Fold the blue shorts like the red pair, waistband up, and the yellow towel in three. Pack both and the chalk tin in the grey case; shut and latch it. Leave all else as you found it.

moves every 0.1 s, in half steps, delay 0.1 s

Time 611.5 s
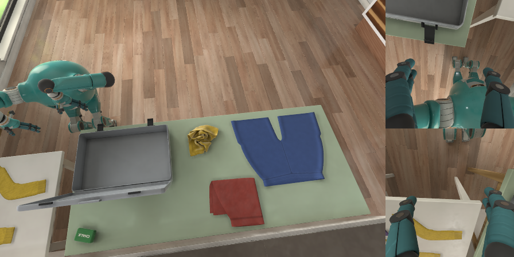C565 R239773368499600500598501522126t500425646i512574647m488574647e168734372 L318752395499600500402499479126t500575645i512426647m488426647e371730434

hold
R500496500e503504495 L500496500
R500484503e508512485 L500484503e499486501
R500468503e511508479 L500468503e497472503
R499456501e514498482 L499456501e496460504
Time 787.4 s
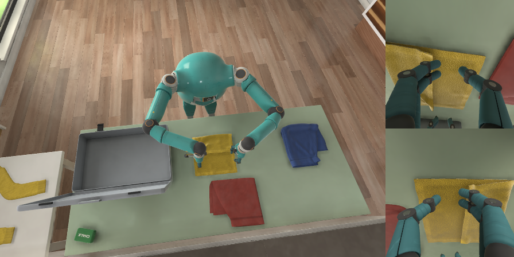C565 R509796328500600503485497599034t500474646i512525647m488525647e442741360 L565796334490599501515502401034t500526646i512475647m488475647e623750386

R514502455497500500500 L482502452498500489500
R514504458496500498500 L484502458499500490500
R510504467 L486502467499500493500
R507502478 L490502477498500494500
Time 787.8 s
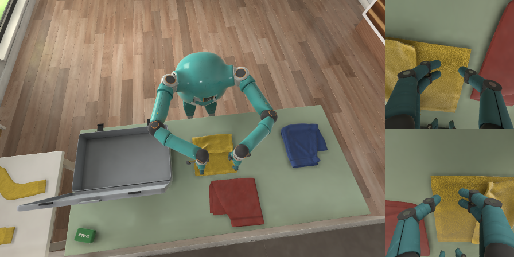C565 R511797318500600501485499599034t500474646i512525647m488525647e450742358 L561796323498600501515501401034t500526646i512475647m488475647e611748379

R503500489 L495500488
L499500496
R500500500
hold
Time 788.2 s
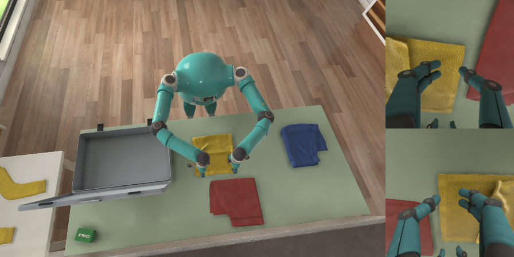C565 R513797315500600500485500599034t500474646i512525647m488525647e452743358 L559797320500600500515500401034t500526646i512475647m488475647e607748377

R500502500 L500502500
R500506500 L500506500
R500510500 L500512500
R501516501 L499516501503500500500
R501520501 L499520501
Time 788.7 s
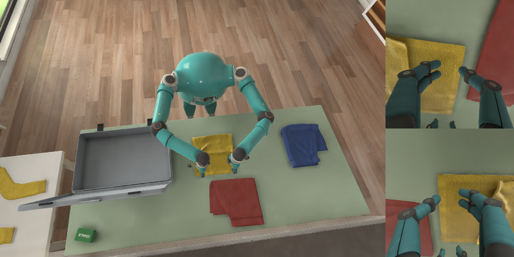C565 R513798315500600500485500599034t500474646i512525647m488525647e452743358 L559798320500600500515499401034t500526646i512475647m488475647e607749377

R500524500 L501524501
R501526501501498501500 L501526501501498501500
R501526501 L501524501
R500522500 L500522500
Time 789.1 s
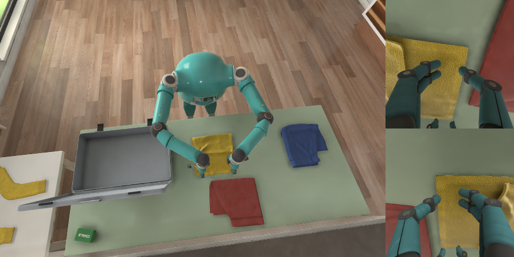C565 R513803315500600501484499599034t500474646i512525647m488525647e452746358 L559803320500600501516501401034t500526646i512475647m488475647e607751377

R500516500 L500518500
R500512500 L500514500
R500508500
R500504500501500499500
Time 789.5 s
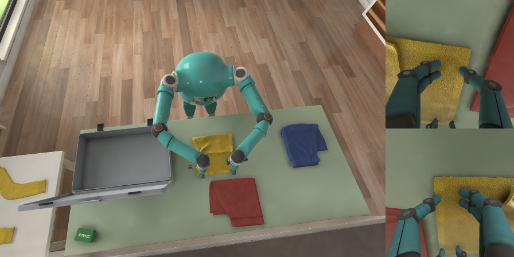C565 R513807315499600501484499599034t500474646i512525647m488525647e452748358 L559807320500600501516501401034t500526646i512475647m488475647e607753378

hold
hold
L501502501
R500504500 L501504501
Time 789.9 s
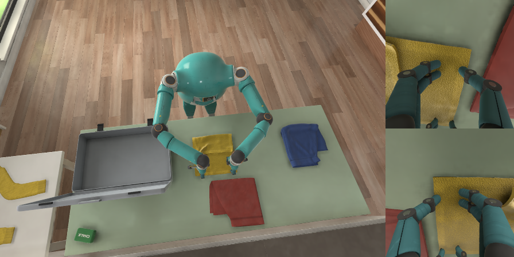C565 R513807315500600502484498599034t500474646i512525647m488525647e452748358 L559807320500600501516501401034t500526646i512475647m488475647e607753378

R500506500 L500506500501500499500
R499508501 L499508499
R499506501 L500508500
R500506500 L500508500
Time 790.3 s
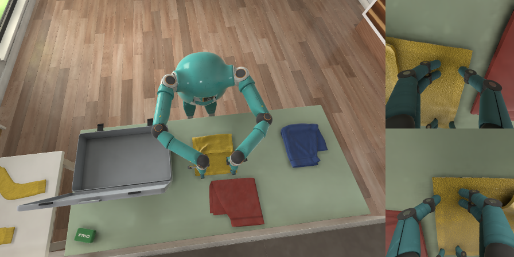C565 R513808315500600502484499599034t500474646i512525647m488525647e452749358 L559808320500600502516502401033t500526646i512475647m488475647e606754378

R500508500 L500508500
L500508500
hold
R500508500 L500510500t500500499
hold
Rt500501499
L500508500
Rt500501500 Lm500499500
hold
Rt500502500i500498500m500498500 Lt500498500i500502499m500502499
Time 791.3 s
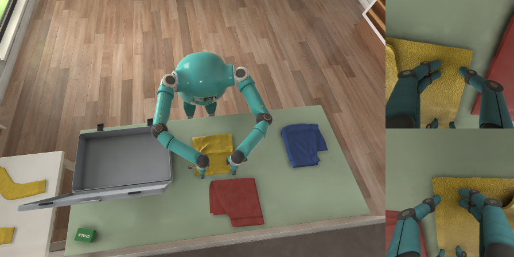C565 R513809315500600501484499599033t500474645i512525646m488524646e452749358 L559809321500600502516502401034t500526645i512475647m488476646e606754378

Rt500510497i500492498m500492498 L500508503t500491498i500508498m500508498
R500506503t500519494i500485496m500485496 Lt500482494i500515496m500515496
R498506504t500526489i500479493m500479493 L500508503t500474489i500521493m500521493
Rt500521490i500481493m500481493 Lt500478490i500519493m500519493
R500504503t500512495i500488496m500488496 L500504503t500487495i500513496m500513496
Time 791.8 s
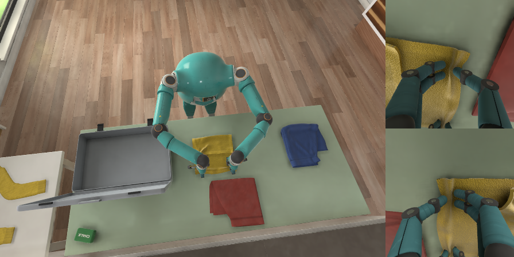C565 R513809316500600502484498599004t500491640i512512643m488512643e452750358 L559809321500600502516502401006t500510640i512488643m488488643e607755378

Rt500507499i500492499m500492499 L500504503t500492498i500509498m500509498
R500504503t500504500i500495500m500494500 L500506503t500494499i500507499m500507499
R500506503t500508498i500492498m500492498 Lt500492498i500508498m500508498
R498508504t500507498 L501508504t500492498
